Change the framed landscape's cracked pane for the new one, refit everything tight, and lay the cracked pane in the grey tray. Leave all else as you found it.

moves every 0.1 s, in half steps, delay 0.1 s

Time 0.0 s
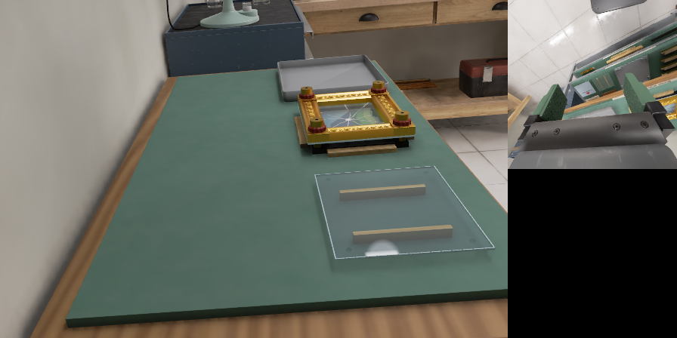C524 R662556571500600499471499404094e707494500

hold
B504500500
B514500500
B528500500
B541500500
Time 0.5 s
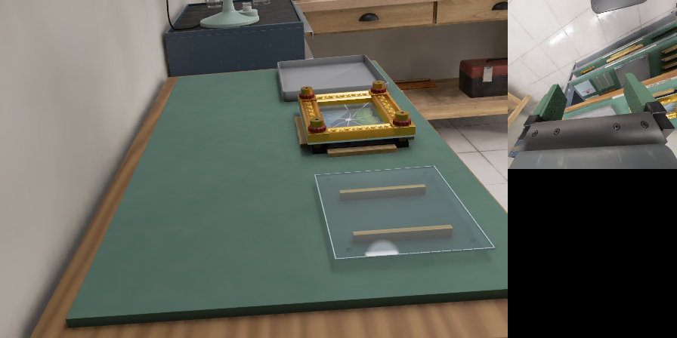C524 R657556573500600499471499404094e701494502

B550500500
B556500500
B560500500
B559500499
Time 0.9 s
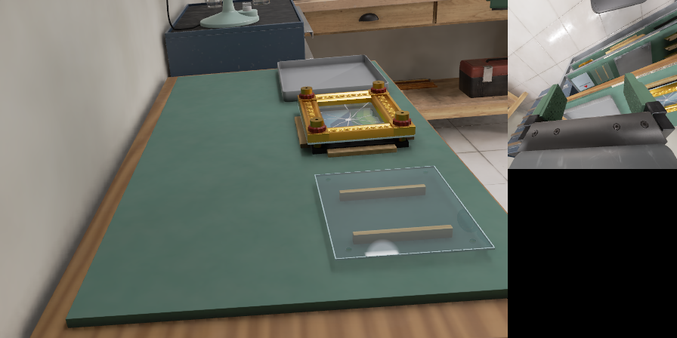C524 R633556580500600499471499404094e677494509

B555500499
B549500500
B539500500
B525500500
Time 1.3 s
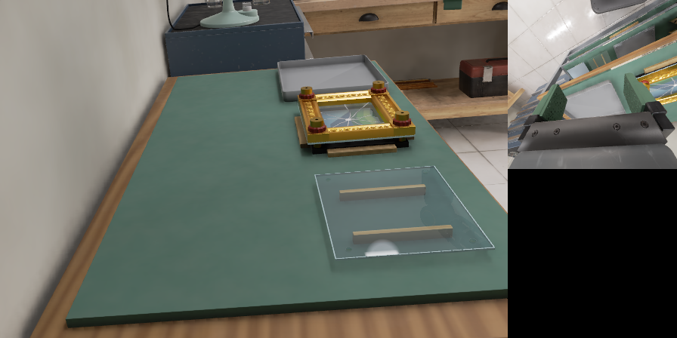C524 R612556587501600499471499404094e657494515

B511500500
hold
hold
hold
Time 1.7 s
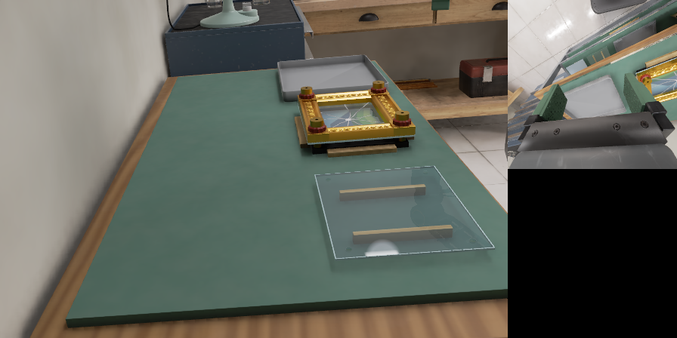C524 R610556587500600499471499404094e654494516

hold
R494504487500510500478
R486510472500524500500
R475518450500542500500
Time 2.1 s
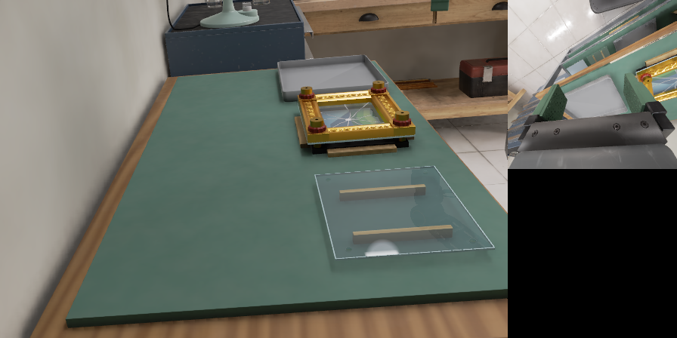C524 R608557584500600499463499407094e655494515

R466524431500558500500
R459526418500568503500
R457528415500572503500
R457530415499574501500
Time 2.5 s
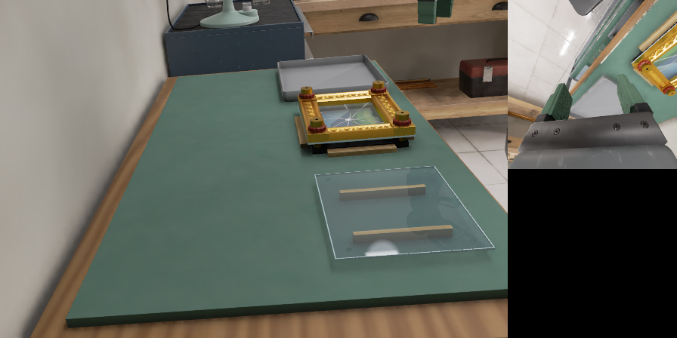C524 R600563568500600500423500436072e659493509

R457530415499574501500
R458530414499574501500
R457530413499572501500
R457530415499572501500
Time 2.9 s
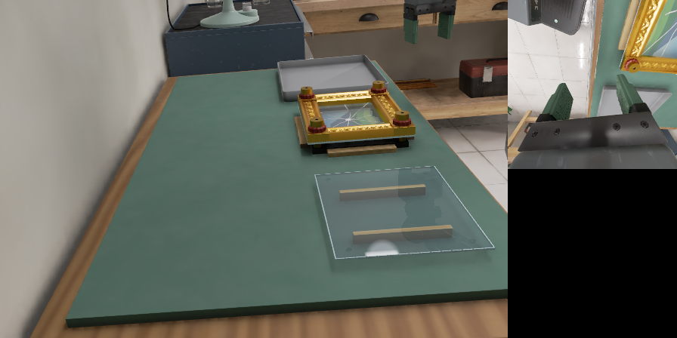C524 R591569549500600500401500487072e661493507

R457530415499572501500
R455530414499574501500
R455528414497574503500
R455530414497574503500
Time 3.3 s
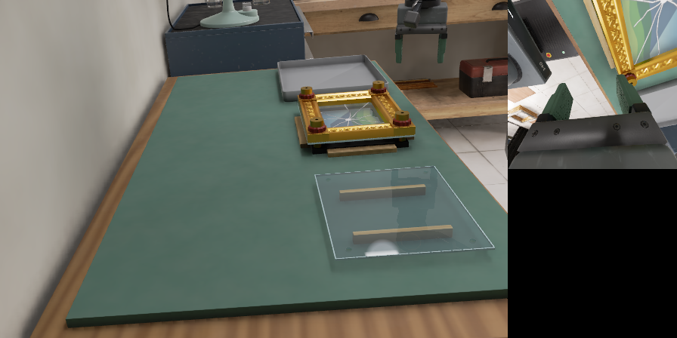C524 R582576529500600500409500542072e658493509

R457530415499572501500
R454530412499574501500
R457528415497572500500
R462528424497564500500
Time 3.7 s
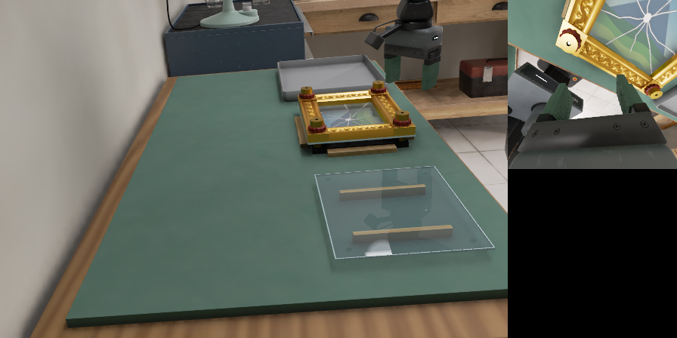C524 R573582511500600500444500583072e648494509

R467528439499554501500
R478528460499536501500
R488524481499516501500
R495518494499506501500
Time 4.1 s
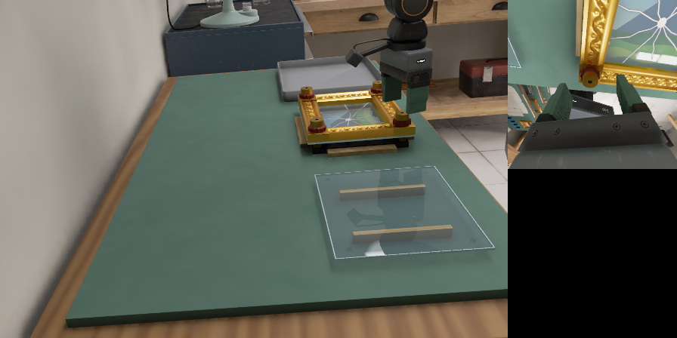C524 R568588501500600500469500595072e641495507

R499512499
hold
R500502500
hold
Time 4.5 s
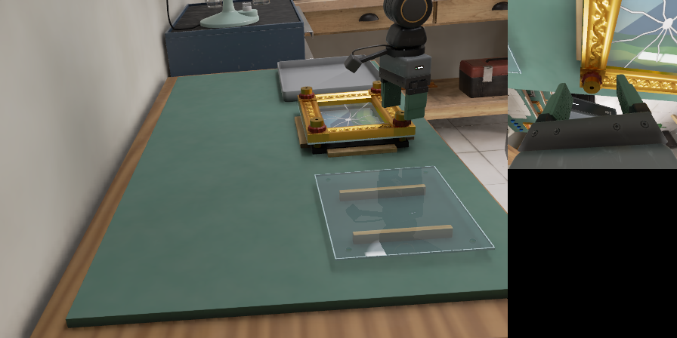C524 R568590501500600500470500596072e640495507

hold
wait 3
R500504500500500500464
R500508500
R500510500
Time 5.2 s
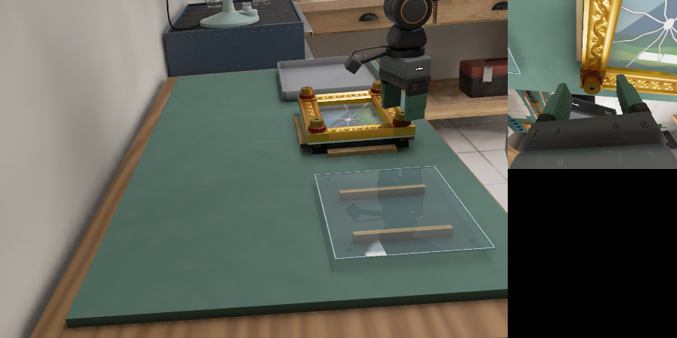C524 R567591501500600500470500595072e640496507

R499510499
hold
hold
R501500501500500500460
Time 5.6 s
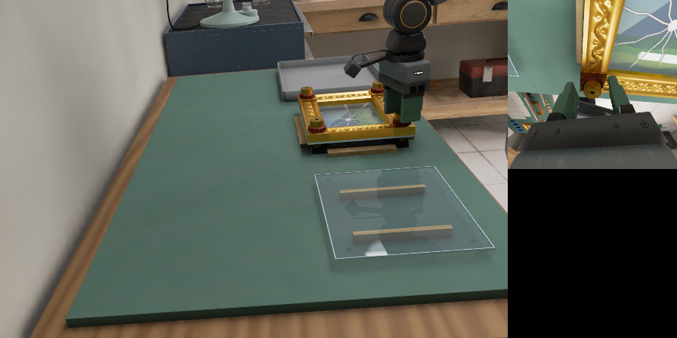C524 R567592501500600500470500595041e639496507

R501500501500500500460
hold
hold
R500500500500492500500
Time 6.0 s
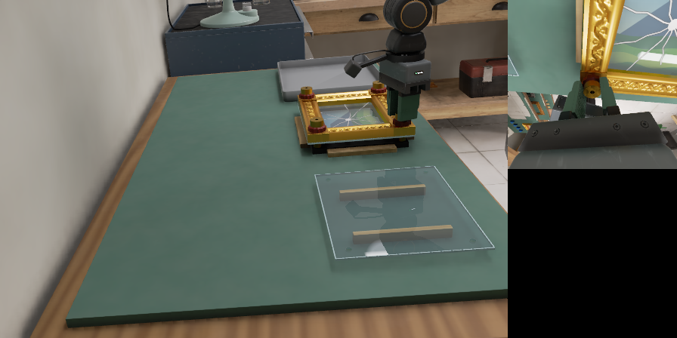C524 R567592501500600500470500595025e639496507

R500500500500454500500
R500500500500412500500
R500500500501392499500
R500500500501390499500
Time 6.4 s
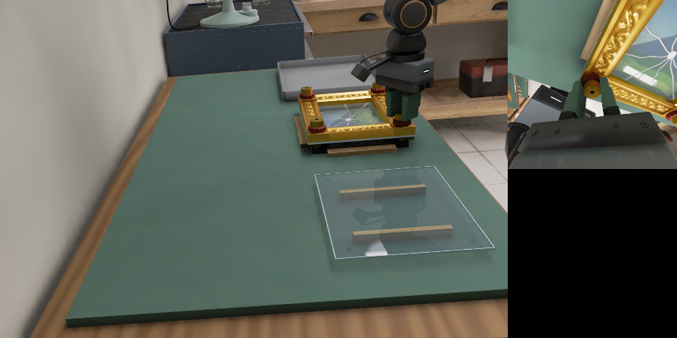C524 R567592501500600499425500566025e639496507

R500500500501390501500
R500500500501392501500
R500500500501390501500
R499500501501388501500
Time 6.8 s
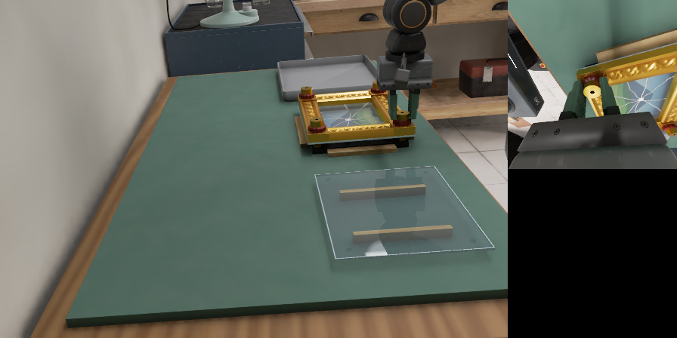C524 R568592501500600500401500488025e639496507

R499500501501392501500
R499500501501390501500
R499500501501390501500
R499500501501392501500
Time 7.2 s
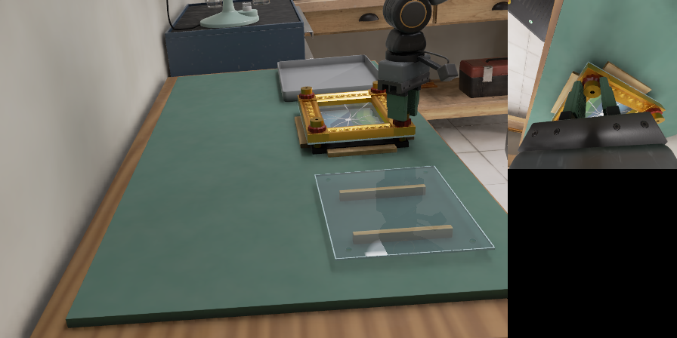C524 R568592501500600499442500418025e639496507

R500500500501392501500
R500500500501390501500
R500500500503390500500
R499500501503390500500
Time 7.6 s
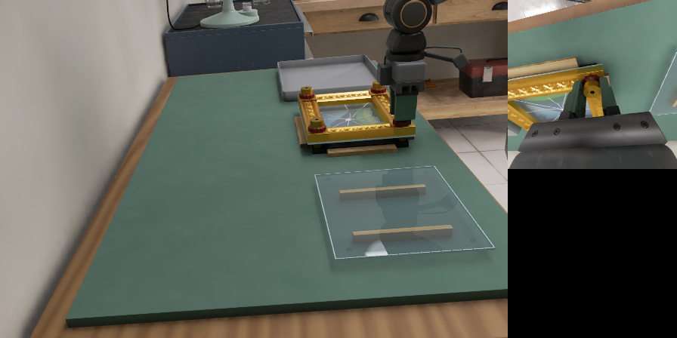C524 R568592501500600499520499402025e639496507

R499500501503388500500
R500500500501392501500
R500500500501390501500
R500500500501392501500
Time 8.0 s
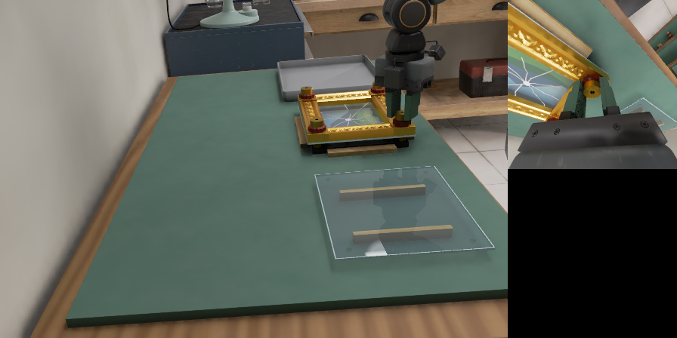C524 R568592501501600499587499450025e639496507

R500500500503392503500
R500500500503390503500
R500500500501390501500
R500500500501390501500
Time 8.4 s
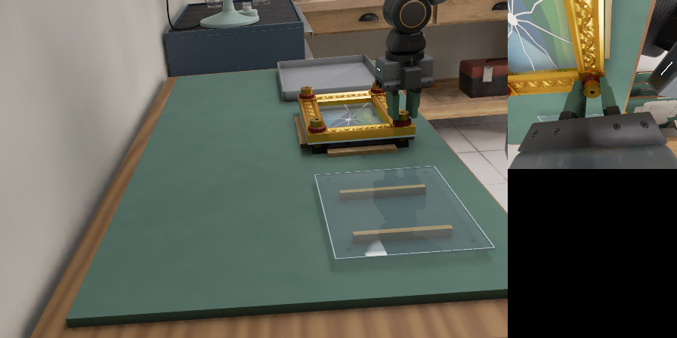C524 R567592501501600500595500531025e639496507

R500500500501392501500
R500500500501390501500
R500500500500392500500
R500500500500398500510
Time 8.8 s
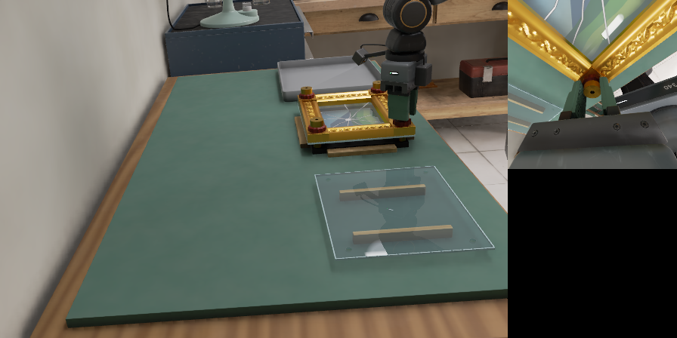C524 R567592501500600500542500591025e639496507

R500500500500436500505
R500500500500478500500
hold
hold
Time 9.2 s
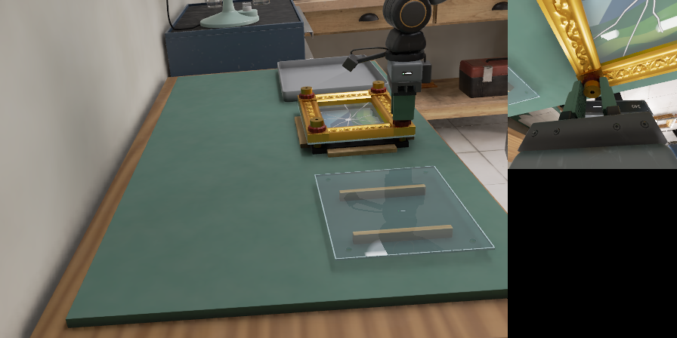C524 R567592501500600499514501599033e639496507

hold
hold
hold
R500500500500550500500
R500500500500600500500
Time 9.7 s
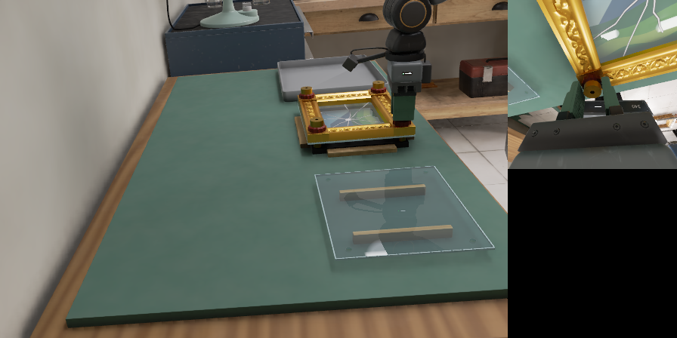C524 R567592501500600499529500596030e639496507

R500500500500616500500
R500500500500618500500
R500500500499620501500
R500500500497618500500
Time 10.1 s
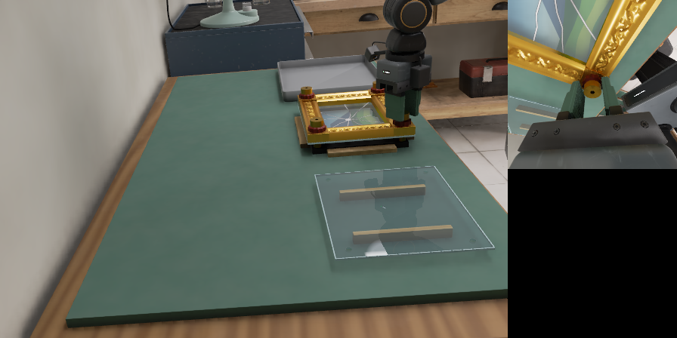C524 R567592501500600500593500537030e639496507

R500500500499616499500
R500500500499616499500
R500500500500616500500
R500500500500620500500
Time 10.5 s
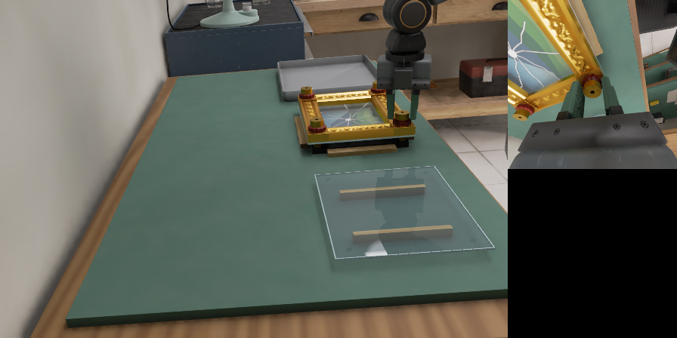C524 R567592501500600500587500451030e639496507

R500500500499618501500
R500500500499616501500
R500500500499616499500
R500500500499618499500
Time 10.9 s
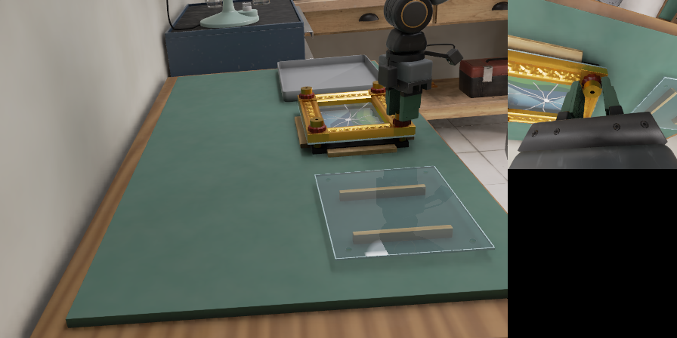C524 R567592501500600500505500400030e639496507

R500500500497618500500
R500500500499618501500
R500500500500618500500
R500500500499616499500
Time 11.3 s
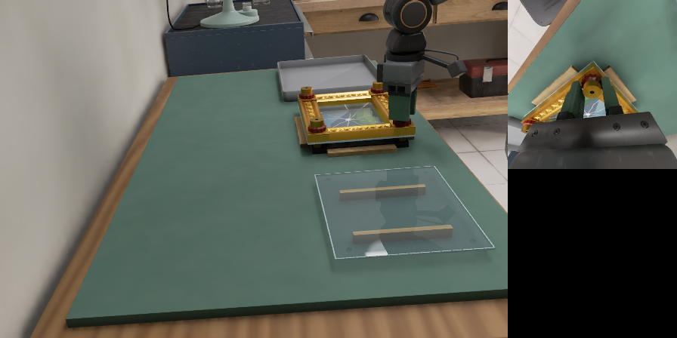C524 R567592501500600500433500426030e639496507

R500500500497618500500
R500500500499618501500
R500500500500618500500
R500500500499618499500
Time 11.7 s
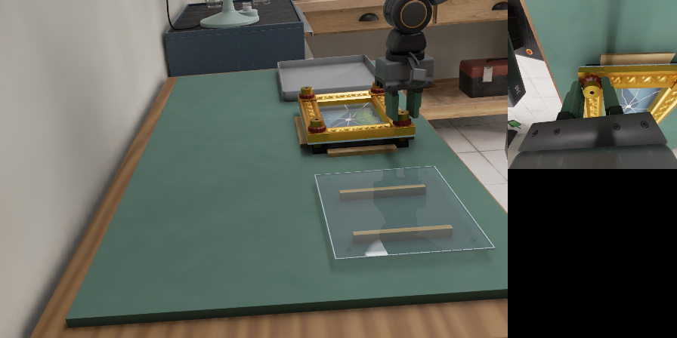C524 R567592501500600500400500507030e639496507

R500500500499616499500
R501500501500618500500
R500500500500618500500
R500500500499610501469
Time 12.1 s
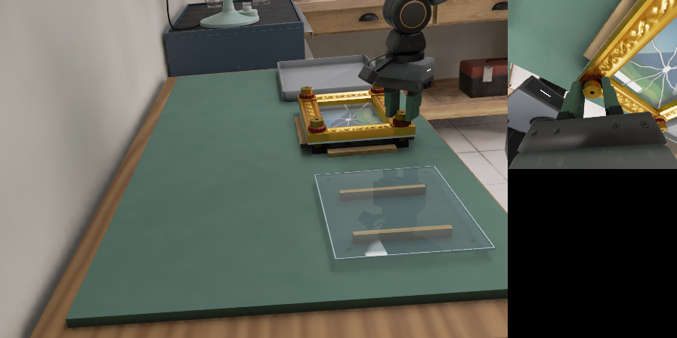C524 R567592501500600500443500582030e639496507

R500500500499568501500
hold
hold
R500500500501500499500
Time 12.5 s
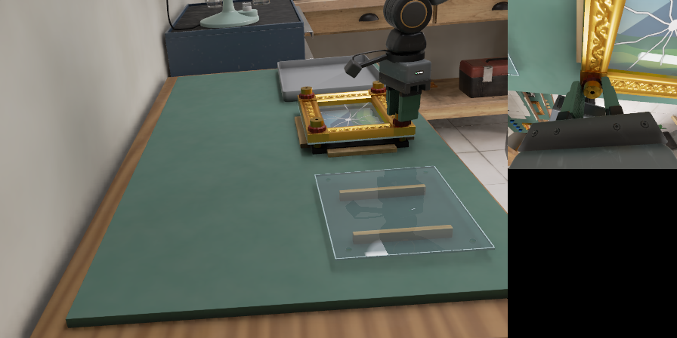C524 R567592501500600499470500595026e639496507

hold
R500500500500492500500
R500500500500450500500
R500500500500406500500
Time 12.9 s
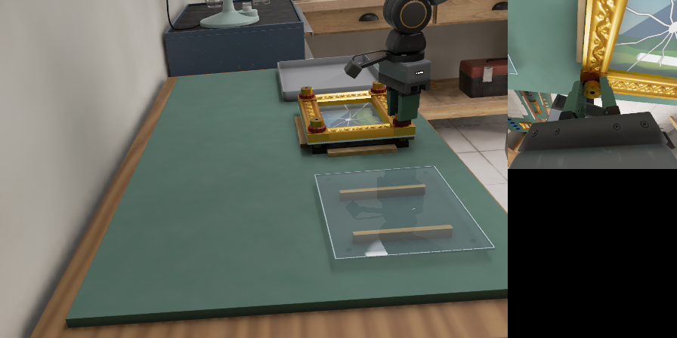C524 R567592501500600500455500589025e639496507

R500500500501386501500
R500500500501382501500
R500500500501382501500
R500500500501382501500
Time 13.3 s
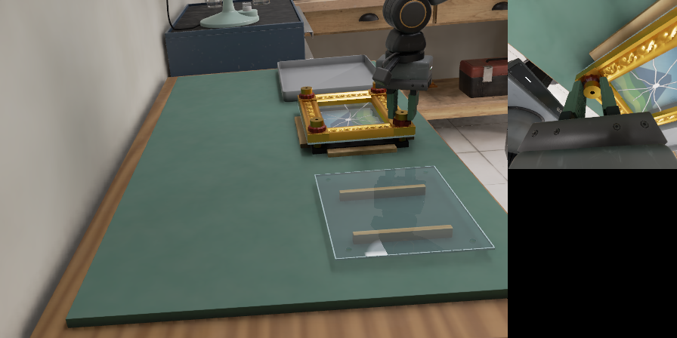C524 R568592501501600499402501522025e639496507

R499500501501384501500
R499500501501382501500
R499500501501382501500
R499500501501382501500
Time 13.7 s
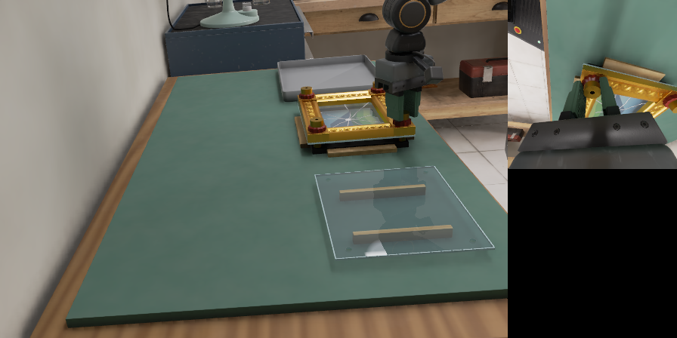C524 R568592501501600499422500438025e638496507

R499500501501382501500
R499500501501382501500
R499500501501382501500
R500500500501382501500
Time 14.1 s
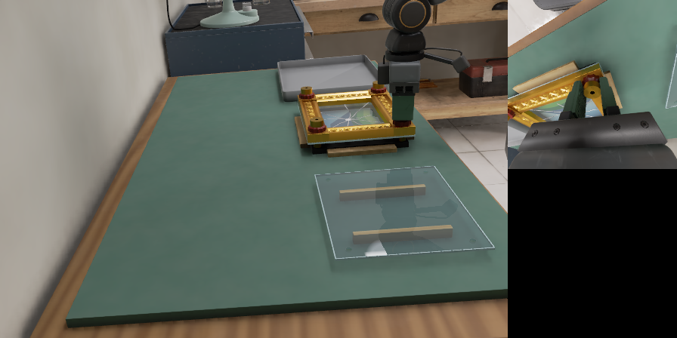C524 R568592501501600499500499400025e639496507

R500500500501382501500
R500500500501382501500
R500500500501380501500
R500500500501382501500
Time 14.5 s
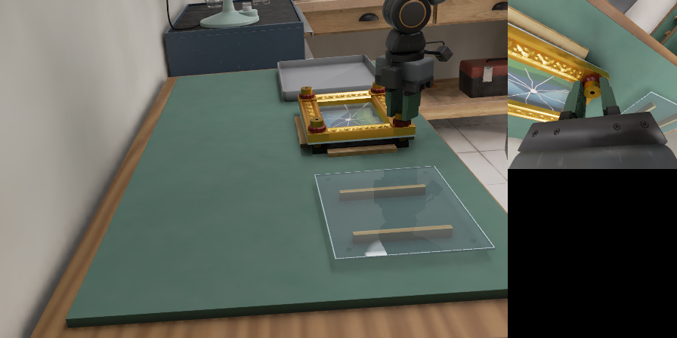C524 R568592501501600499579499438025e639496507

R500500500501384501500
R500500500501384501500
R500500500501382501500
R500500500500382503500
